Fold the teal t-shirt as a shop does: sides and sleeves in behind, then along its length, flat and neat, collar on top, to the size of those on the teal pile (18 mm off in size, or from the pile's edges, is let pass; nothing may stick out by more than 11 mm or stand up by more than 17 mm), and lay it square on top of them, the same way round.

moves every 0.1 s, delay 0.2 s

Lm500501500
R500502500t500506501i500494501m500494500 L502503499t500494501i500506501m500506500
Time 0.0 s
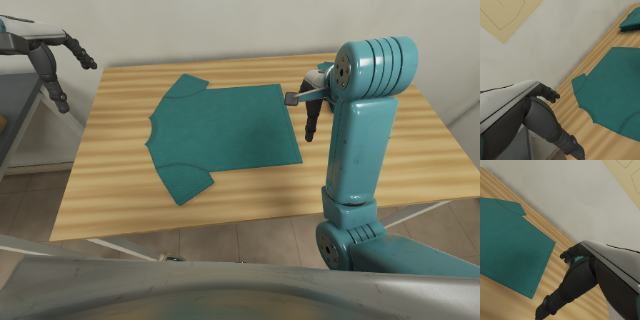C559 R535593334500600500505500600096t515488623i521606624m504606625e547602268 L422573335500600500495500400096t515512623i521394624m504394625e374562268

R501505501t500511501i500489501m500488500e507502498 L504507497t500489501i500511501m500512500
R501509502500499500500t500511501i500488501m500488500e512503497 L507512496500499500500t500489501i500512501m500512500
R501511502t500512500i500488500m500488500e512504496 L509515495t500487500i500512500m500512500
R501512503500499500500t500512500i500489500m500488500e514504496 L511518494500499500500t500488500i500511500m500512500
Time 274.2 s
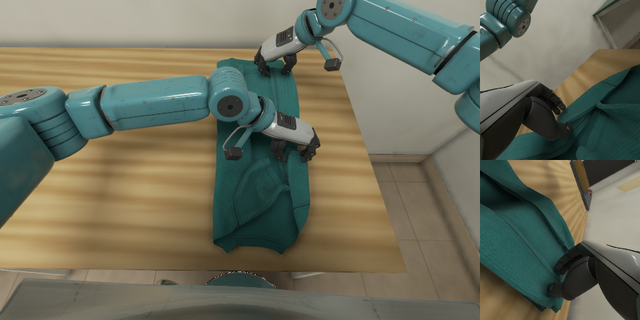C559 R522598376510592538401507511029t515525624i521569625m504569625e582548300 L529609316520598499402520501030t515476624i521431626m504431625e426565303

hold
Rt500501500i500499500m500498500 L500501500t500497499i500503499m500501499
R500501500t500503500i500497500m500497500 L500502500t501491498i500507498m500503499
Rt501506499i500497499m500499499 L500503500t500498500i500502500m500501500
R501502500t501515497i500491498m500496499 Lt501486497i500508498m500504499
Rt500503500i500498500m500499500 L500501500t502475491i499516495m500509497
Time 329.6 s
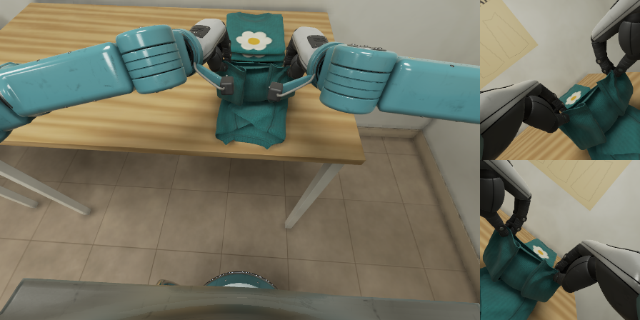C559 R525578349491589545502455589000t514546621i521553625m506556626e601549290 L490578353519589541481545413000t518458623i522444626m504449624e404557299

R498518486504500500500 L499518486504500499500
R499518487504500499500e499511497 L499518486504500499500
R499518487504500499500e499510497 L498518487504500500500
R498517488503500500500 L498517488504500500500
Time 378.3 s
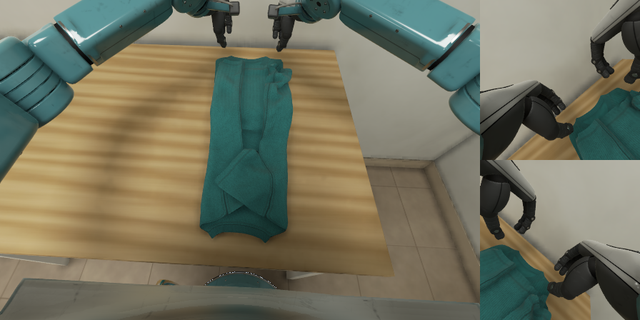C559 R524583387486598517493482598026t515526624i521567625m504568625e581548300 L489583391515597518485520403030t515476625i521431625m504431625e426551308

R501506491497493500500
R500507491497493500500
R500508492496493500500
R501509493496493500500
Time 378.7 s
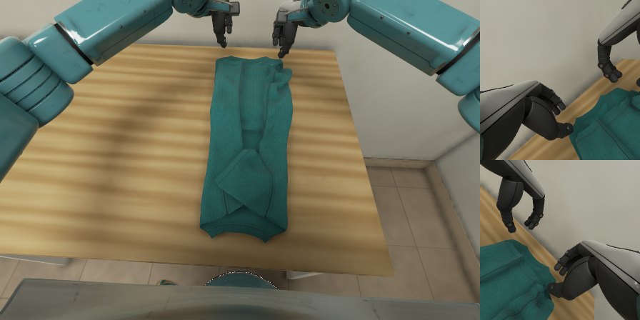C559 R524585383485598513486485598027t515526624i521567625m504568625e584549299 L489583391515597518485520403030t515476625i521431625m504431625e426551308

R501509494496493500500
R500509495497493499500
R499510496497495499500
R498511496497496500500
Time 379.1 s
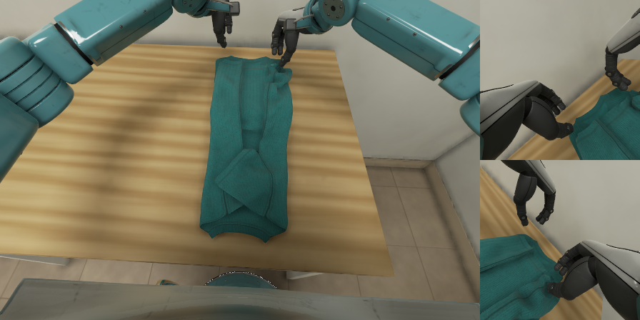C559 R524590380484599505474491596027t515526624i521567625m504568625e585550298 L489583391515597518485520403030t515476625i521431625m504431625e426551308

R499511497497497500500
R499510498498498499500
R499508499499498499500
R499506499
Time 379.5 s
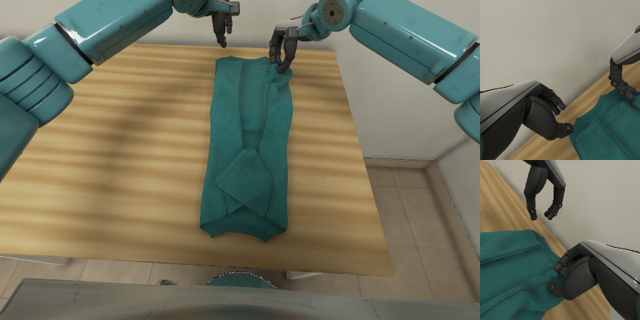C559 R524594378485599501469495595027t515526624i521567625m504568625e585552298 L489583391515597518485520403030t515476625i521431625m504431625e426551308

R500503500499499500500
hold
R500500500
hold
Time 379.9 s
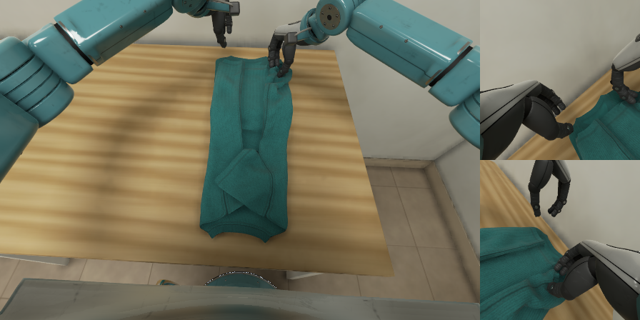C559 R524596378486599499467496594027t515526624i521567625m504568625e584553298 L489583391515597518485520403030t515476625i521431625m504431625e426551308

Rt500502500i500498500m500498500
R500501500t501509498i500495499m500497499
R500502500t502520494i500488496m500493497
R500502500t503532488i499480493m501489496
Rt503530486i499480492m501489496
R500501500m501491497
